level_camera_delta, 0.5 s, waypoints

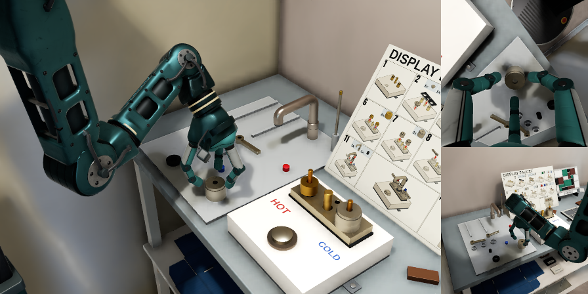R -36 639 770, 0 100 1, -78 0 63, 55, tips 0 -35 152, 31 18 152, -31 18 152. Base. Camera 693, -2 59 80, 100 4 0

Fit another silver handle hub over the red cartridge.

R500526500499501500501t500500500i500500500m500500500 B500500500
